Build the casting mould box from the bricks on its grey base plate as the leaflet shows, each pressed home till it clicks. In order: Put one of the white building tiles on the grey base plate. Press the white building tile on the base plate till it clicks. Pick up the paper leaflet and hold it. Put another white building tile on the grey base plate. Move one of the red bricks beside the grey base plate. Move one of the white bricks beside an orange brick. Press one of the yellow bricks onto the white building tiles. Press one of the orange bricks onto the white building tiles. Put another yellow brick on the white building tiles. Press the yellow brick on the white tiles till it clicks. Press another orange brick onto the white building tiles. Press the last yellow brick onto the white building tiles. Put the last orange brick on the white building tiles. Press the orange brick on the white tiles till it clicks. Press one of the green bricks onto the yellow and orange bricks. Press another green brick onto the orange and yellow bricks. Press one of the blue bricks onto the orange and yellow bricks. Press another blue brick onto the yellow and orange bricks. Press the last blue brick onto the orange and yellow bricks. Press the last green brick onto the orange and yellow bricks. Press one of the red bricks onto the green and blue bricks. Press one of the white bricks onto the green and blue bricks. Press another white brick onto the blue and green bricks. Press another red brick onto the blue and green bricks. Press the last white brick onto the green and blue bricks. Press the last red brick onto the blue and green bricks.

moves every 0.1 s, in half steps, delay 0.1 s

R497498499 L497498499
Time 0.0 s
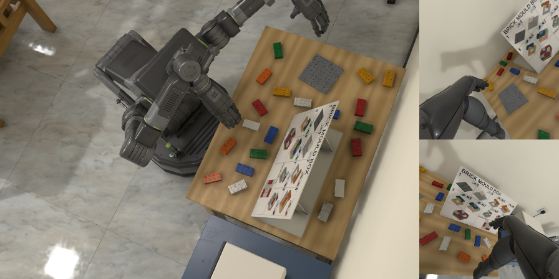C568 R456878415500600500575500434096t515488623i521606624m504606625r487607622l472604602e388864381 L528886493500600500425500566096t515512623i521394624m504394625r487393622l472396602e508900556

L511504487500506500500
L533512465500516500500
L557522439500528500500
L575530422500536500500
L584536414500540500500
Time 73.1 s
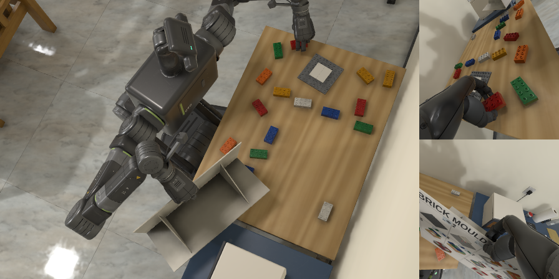C568 R430866348495599516567515428000t514538624i522550624m506549624r490543556l478541551e355852323 L523941507500600500488500599026t515475624i523433625m506433625r490457556l478458551e456917555

hold
hold
L502516498498500502500
L502532498495502503500
L500534498
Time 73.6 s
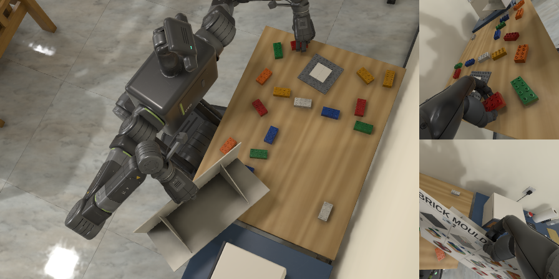C568 R430866348495599516567515428000t514538624i522550624m506549624r490543556l478541551e355852323 L523944507499600498488502599026t515475624i523433625m506433625r490457556l478458551e455918554

L500522498
L500510498
hold
hold
L502500498502498498500t501491498i500504499m500504499
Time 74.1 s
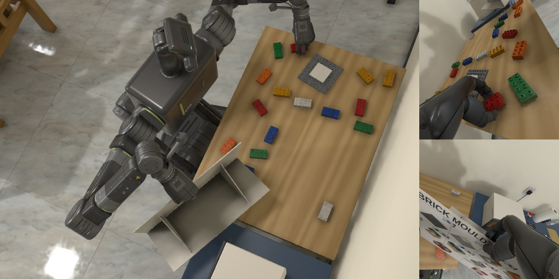C568 R430866348495599516567515428000t514538624i522550624m506549624r490543556l478541551e355852323 L523947507499600498488502599026t515475624i523433625m506433625r490457556l478458551e454919554

L500500498505498497500t501500500i500501500m500501500
Rt499529486m499483489 L500500498t500501500i500499500m500499500
L500498498t500501500i500498500m500498500
L502484498t500501500i500497500m500498500
L502470498t500502500i500497500m500497500
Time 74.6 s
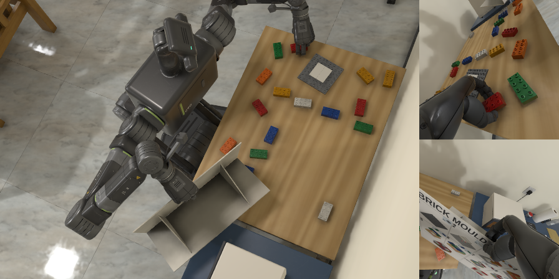C568 R430866348495599516567515428000t514538624i522550624m506549624r490543556l478541551e355852323 L523946507500600500488500599031t515477624i524431625m506431626r490457556l478458551e454919554

L502462500t500508500i500492500m500492500r500501504l500501503
L500462500t500510500i500489500m500488500r500501503
L500474498r500502506l501502506
Lr500501504l500501504
Ll500500503
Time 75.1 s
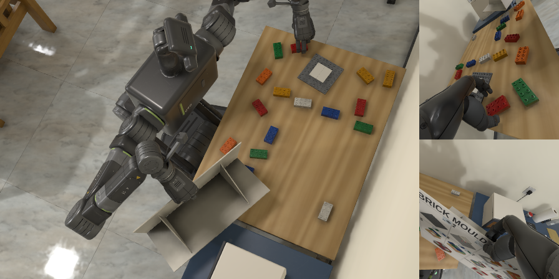C568 R430866348495599516567515428000t514538624i522550624m506549624r490543556l478541551e355852323 L523939507500600500488500599053t515487624i524419625m506419626r490459562l478460556e456917555

Lr500500502l500500502
Lr500500502
L503498482500498500500r500500502
L504496452500492500500r500500502l501500501
L507496416500486500500
L508496388500480500500
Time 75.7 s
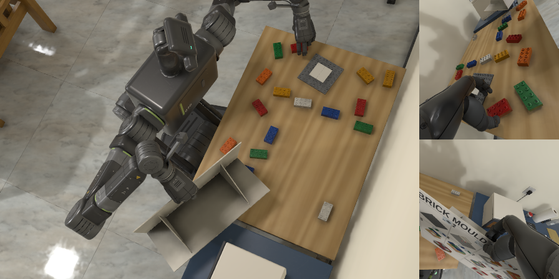C568 R430866348495599516567515428000t514538624i522550624m506549624r490543556l478541551e355852323 L524939501500600500484500599054t515488624i524419625m506418626r490459565l479460559e459917554

L507498371500478500500r500501501l500500501
L508498365500478500500
L507498367498478500500
L509498370498476500500
L508498375498478500500
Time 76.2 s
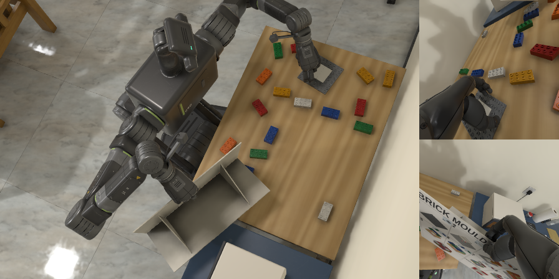C568 R430866348495599516567515428000t514538624i522550624m506549624r490543556l478541551e355852323 L526939468499600501466499594054t515488624i524419625m506418626r490460566l479460560e482913551

L507498390498480498500e604478451
L507498404498482498500e581514433
L507498404498482500500e561556405
L507498394498482500500e554576378
L507498381498480500500
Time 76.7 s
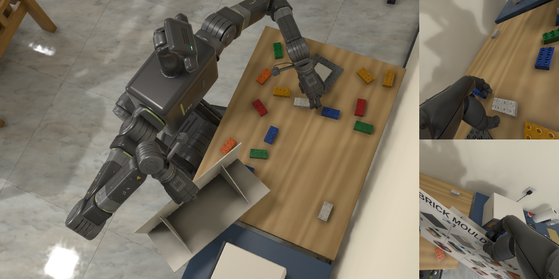C568 R430866348495599516567515428000t514538624i522550624m506549624r490543556l478541551e355852323 L528939441499600501450499587054t515488624i524419625m506418626r490460566l479460560e503919531

L506498373498478500500
L507496369498478498500
L507498367500478498500
L507498367500478500500
L507498369500476500500
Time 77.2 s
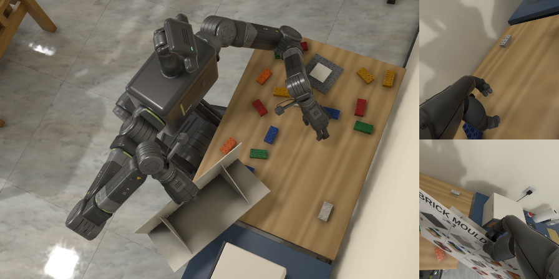C568 R430866347495599516567515428000t514538624i522550624m506549624r490543556l478541551e355852323 L531938408499600501435499576054t515488624i524419625m506418626r490460566l479460560e512929491

L507498369498476498500
L507500369498478498500
L507500369498478500500e487468376
L507500369498476500500e500444384
L511500372498476500500e494436387
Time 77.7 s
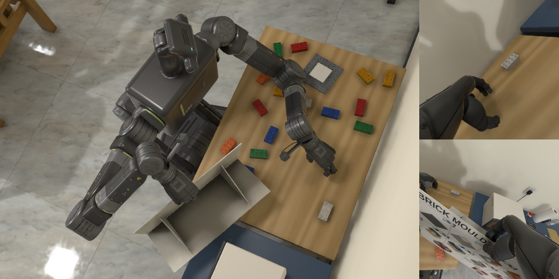C568 R430866347495599516567515428000t514538624i522550624m506549624r490543556l478541551e355852323 L533938373499600501421499561054t515488624i524419625m506418626r490460566l479460560e511922457

L512500374498476500500e474438382
L507500379498478500500e465430386
L503500401498482500500e473424410
L506500434498488500500e485434438
L505500470498494500500e493464470
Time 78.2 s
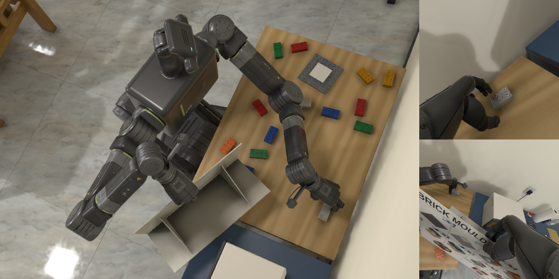C568 R430866347495599516567515428000t514538624i522550624m506549624r490543556l478541551e356852323 L535938344500600501411499545054t515488624i524419625m506418626r490460566l479460560e505904432

hold
hold
hold
hold
hold
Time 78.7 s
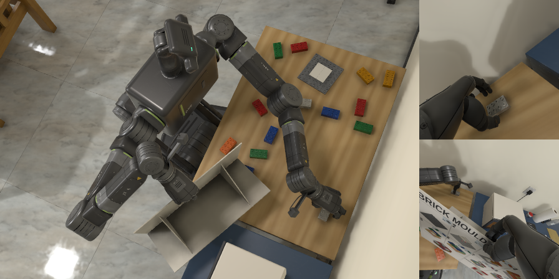C568 R430866347495599516567515428000t514538624i522550624m506549624r490543556l478541551e356852323 L535938341500600500410500544054t515488624i524419625m506418626r490460566l479460560e505903431

hold
L499498506
hold
hold
hold
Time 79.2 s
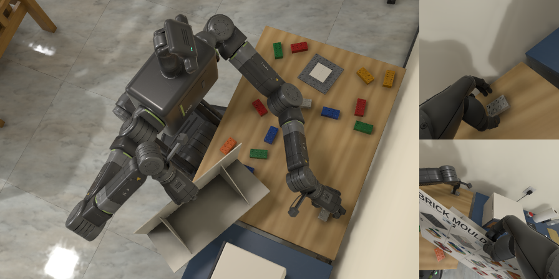C568 R430866347495599516567515428000t514538624i522550624m506549624r490543556l478541551e356852323 L535939342500600500410500544054t515488624i524419625m506418626r490460566l479460560e505903431

L500520502t500496500i500504500m500504500e500502502
L500540502t500490500i500510500m500510500e501504504
L499542504498498500500t500488500i500512500m500513500e503504505
L499528504t500489500i500512500m500513500e504500501
L500514502t500490500i500511500m500512500e502496500
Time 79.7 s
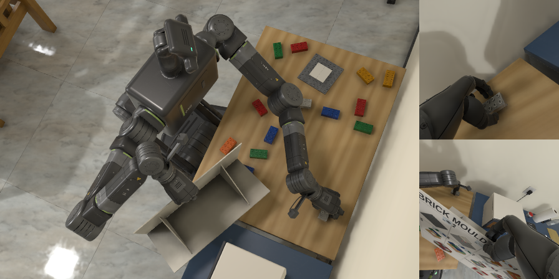C568 R430866347495599516567515428000t514538624i522550624m506549624r490543556l478541551e356852323 L535946342500600500410500543033t515478625i524430625m506430626r490460566l479460560e506904432

Lt500497500i500503500m500501499e504492499
L499500504t501494498i499502499m500502498r500500499l500500499
L499500504t502487496i499504498m500505497r500500497l500500497e504490499
Lt502482495i499508498m499509497e504488499
Lt502483496i499508498r500500497l501500497
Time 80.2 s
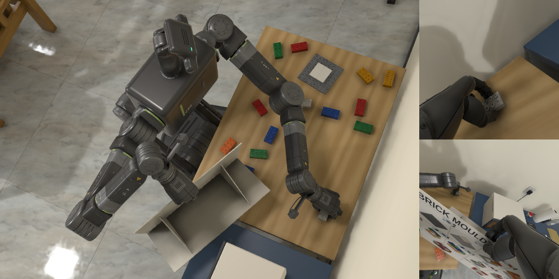C568 R430866347495599516567515428000t514538624i522550624m506549624r490543556l478541551e356852323 L535947342500600500410500543027t515475624i524433625m507433625r490460564l478460558e507902433

Li499509498m499509497r500500497
L500494502m500509497r500500497l501499498
L500476502r500500497l500499498e511478498
L497458508500504500500e523466506
L480452531500524500500t501483495r500499497l500500498e546482541
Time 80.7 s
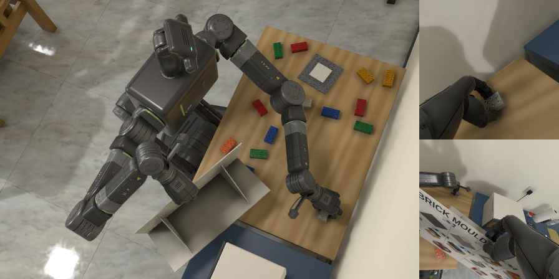C568 R430866347495599516567516428000t514538624i522550624m506549624r490543556l478541551e356852323 L535944342500600500410500544027t515475624i524434625m506434625r490460560l479459554e510898433

L459460558500548502500
L439474583500568502500l500499498
L428486597500582500500
L420496606502592500500r499499499
L418498607502594502500
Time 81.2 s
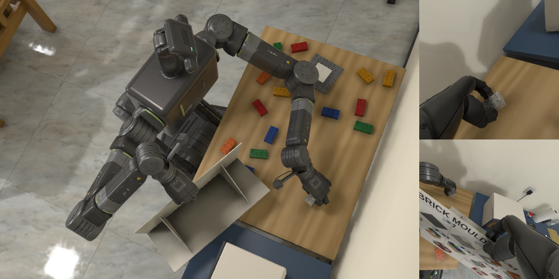C568 R430866347495599516567515428000t514538624i522550624m506549624r490543556l478541551e356852323 L522937359501600499443501582026t515475624i524434626m506434625r490459557l478459552e524902459

L418498607500594502500
L420498606500592502500t501483496r500498499l500500499
L420496606500592502500
L420498606502592502500
L420498606502592502500
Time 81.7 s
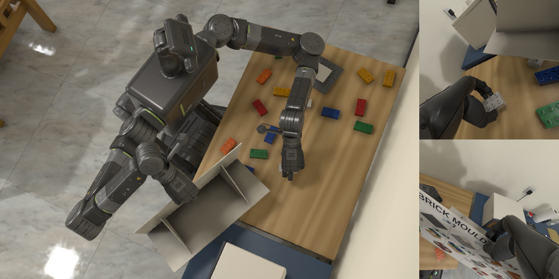C568 R430866347495599516567515428000t514538624i522550624m506549624r490543556l478541551e355852323 L501937385501600500521500598026t515475624i524434625m506434625r490457556l478458551e529902484

L420498606500594502500
L421498604500594502500
L421498604500592502500
L420498606502592502500
L421502604502592502500
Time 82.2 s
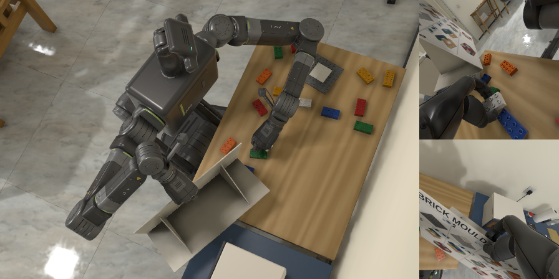C568 R430866347495599516567515428000t514538624i522550624m506549624r490543556l478541551e355852323 L480937411501600499585500553026t515475624i524434625m506434625r490457556l478458551e529902493

L439510583502574502500
L460518554502548502500
L481516525502524500500
hold
L500500502
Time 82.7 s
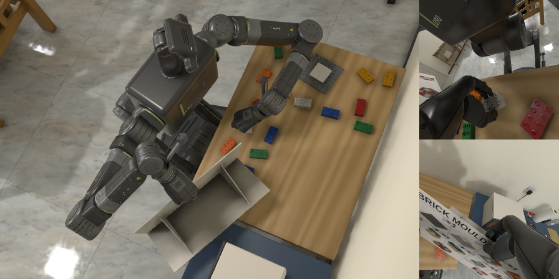C568 R430866347495599516567515428000t514538624i522550624m506549624r490543556l478541551e355852323 L469940426500600500600500509026t515475624i524434625m506434625r490457556l478458551e528904491

hold
hold
L500516500503500505500
L500532500505502507500
L500534500
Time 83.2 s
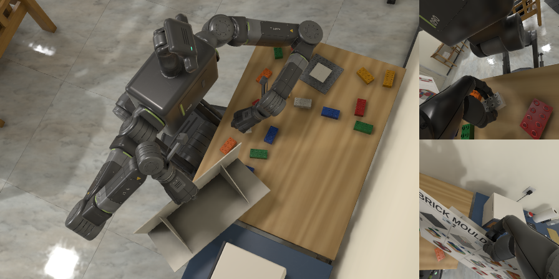C568 R430866347495599516567515428000t514538624i522550624m506549624r490543556l478541551e355852323 L469943426498600502600501508026t515475624i524434625m506434625r490457556l478458551e527906491

L500522500
L500510502500500500500
hold
hold
Rt500529486 L500498502496498497500t501487497i499507498m500506498
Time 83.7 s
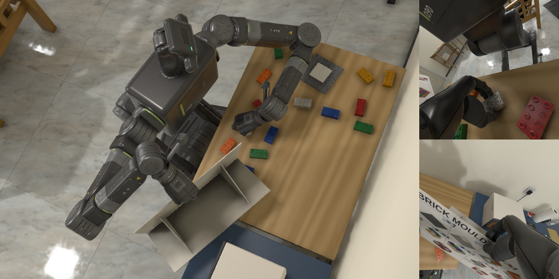C568 R430866347495599516567515428000t514538624i522550624m506549624r490543556l478541551e355852323 L469947426497600503600503508026t515475624i524434625m506434625r490457556l478458551e526908492

L498498502493498495500t500496499i500502499m500502499
L497500504495498495500t500501500i500499500m500499500
L499496504t500501500i500498500m500499500
L502484502t500501500i500498500m500498500
L502468500t500502500i500498500m500498500e509480494
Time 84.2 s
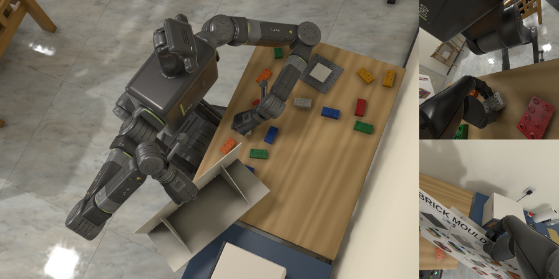C568 R430866347495599516567515428000t514538624i522550624m506549624r490543556l478541551e355852323 L468946426500600500600500509030t514477624i524432625m507432625r490457556l478458551e527907493

L500460502t500505500i500494500m500494500r500501501l500501501
L500462502t500510500i500489500m500489500r500501502
L500476502t501509500i500489500m500489500r500502506l500501504
Lt501505500r500501504
Ll501501506
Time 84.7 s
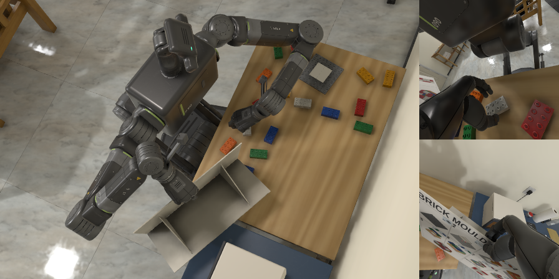C568 R430866347495599516567515428000t514538624i522550624m506549624r490543556l478541551e355852323 L468939426500600500600500509052t515487624i524420625m507420626r490459560l478460554e528903491

Lr500502503
L500498502r500502503l501501504
R501496506 L511494504500490500500r500501503
R504496511 L531486510500474500500
R509496520 L558484514500450500500r500499501
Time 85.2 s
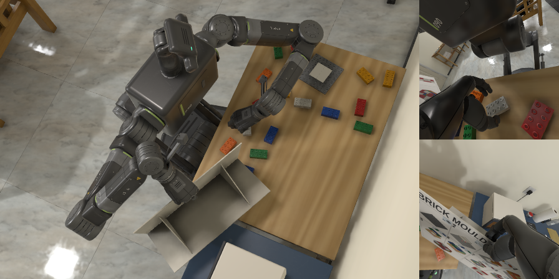C568 R430866347495599516567516428000t514538624i522550624m506549624r490543556l478541551e356852323 L470938426500600500599500514054t515488624i524419625m507418625r490461564l479461559e528902495

R515496529 L584490521500428500500r500499501
R518496536 L601498526500412500500r500499501
R521496542 L609500527500406500500
R526496547 L607500525500406500500
R531496554500498500500 L610500524500406498500
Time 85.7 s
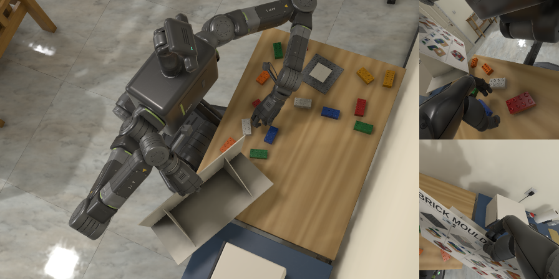C568 R434866356495599516567515428000t514538624i522550624m506549624r490543556l478541551e363845323 L493937432499600500568500574054t515488624i524419625m507418625r490460566l479461560e521892526

R535496557500494500500 L607502525500408498500
R537498557502492500500e552456507 L605502529498408498500
R539498556502490500500 L604500533498406500500
R541496554500490500500 L601498538500406500500
R544496550500488498500 L600498542500406498500
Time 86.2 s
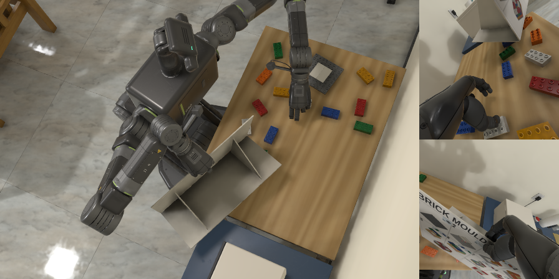C568 R443866370493599516572516432000t514538624i522550624m506549624r490543556l478541551e377834324 L520937440499600500491500600054t515488624i524419625m507418625r490460566l479461560e512881542

R547498547500486498500 L600498544500406498500
R549498543500484500500 L598496546500408498500
R552496540500484500500 L598496546502406500500
R557496532502484500500e556480516 L599498548502404500500
R561498523502484498500 L599498546502404498500
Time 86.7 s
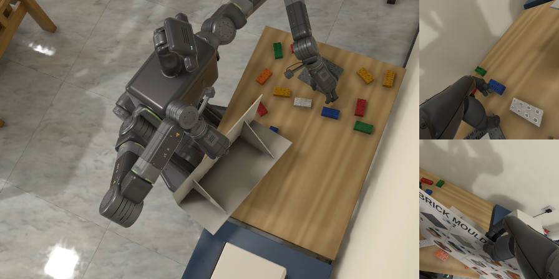C568 R456866382491599514580516442000t514538624i522550624m506549624r490543556l478541551e393828328 L545937452499600499420499561054t515488624i524419625m507418625r490460566l479461560e510879544

R565498512500484498500 L599496546502406498500e529522464
R564498503500484500500 L596496545502408498500
R565498497500484500500 L598496546502406498500
R566496495500486498500 L596498545502404500500
R564496493500486498500 L586496540502414500500
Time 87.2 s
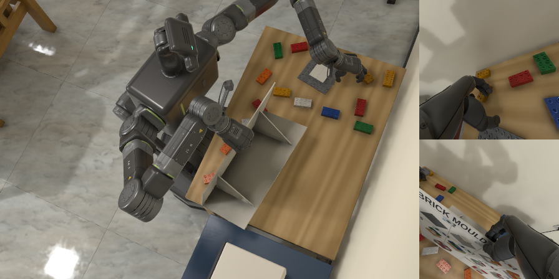C568 R473866385489598513587516454000t514538624i522550624m506549624r490543556l478541551e406829330 L571936465500600499402499482054t515488624i524419625m507418625r490460566l479461560e518886534

R564496493500488498500 L566496530504434501500
R565498491500488498500 L539498519504458501500
R563498491500490498500e538504513 L515496507502480498500
R561498488500492500500
R561498487
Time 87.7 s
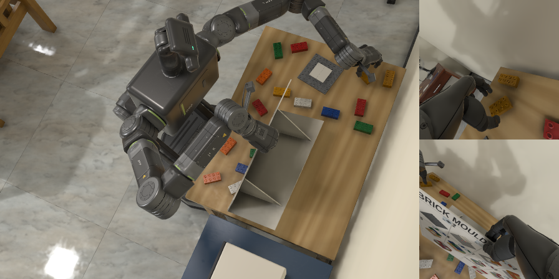C568 R490866383488598513592516463000t514538624i522550624m506549624r490543556l478541551e417831333 L584936471500600499418499443054t515488624i524419625m507418625r490460566l479461560e522890526

R562502485500498498500
R562506483500498498500
R554514483
R543522487
R532526489
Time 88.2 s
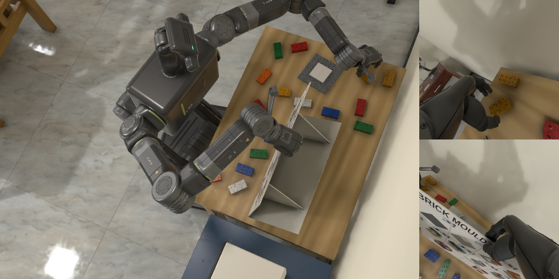C568 R506869379487598513592516465000t514538624i522550624m506549624r490543556l478541551e427835337 L583936471500600500418500443054t515488624i524419625m507418625r490460566l479461560e522890525

R519526493
R511522496
R505518497
R500512498e502502500
Re500496502
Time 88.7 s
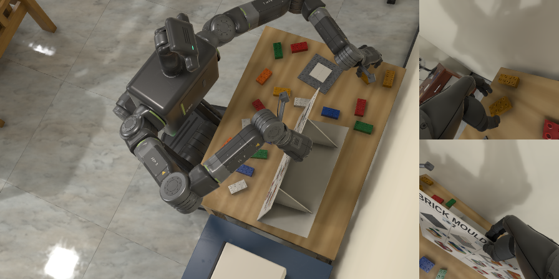C568 R511875378488598512592516465000t514538624i522550624m506549624r490543556l478541551e429838336 L583936471500600500418500443054t515488624i524419625m507418625r490460566l479461560e522890525

hold
hold
hold
L498498500
hold
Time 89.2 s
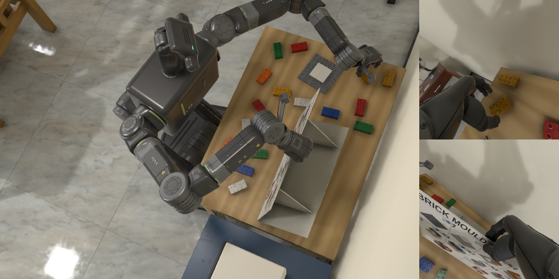C568 R511876378488598512592516465000t514538624i522550624m506549624r490543556l478541551e429837336 L583936471500600500418500443054t515488624i524419625m507418625r490460566l479461560e522890525

R494496499
R494496497 L496496497
hold
hold
hold
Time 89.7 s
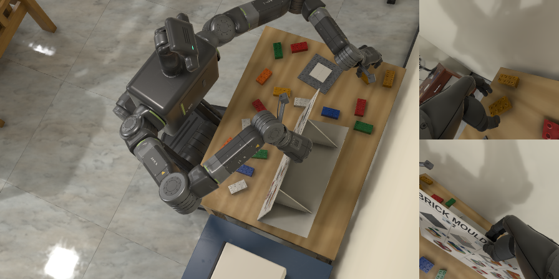C568 R511876377488598513592516465000t514538624i522550624m506549624r490543556l478541551e428837336 L583936471500600500418500443054t515488624i524419625m507418625r490460566l479461560e522890525

R494502501500502500500
R490510500
R492518499
R498520498
R505516497502500502500
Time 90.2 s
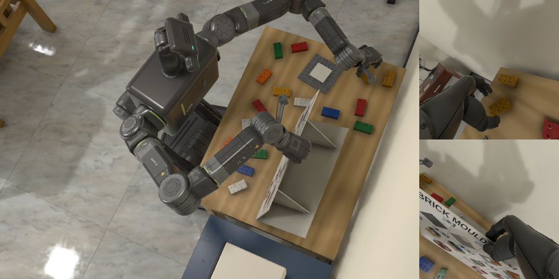C568 R510879377488598513592516464000t514538624i522550624m506549624r490543556l478541551e428839335 L583936471500600500418500443054t515488624i524419625m507418625r490460566l479461560e522890525

R511512494503500505500
R520510489505500509500
R529510485506500513500
R538510478507502516500
R543514477509500518500
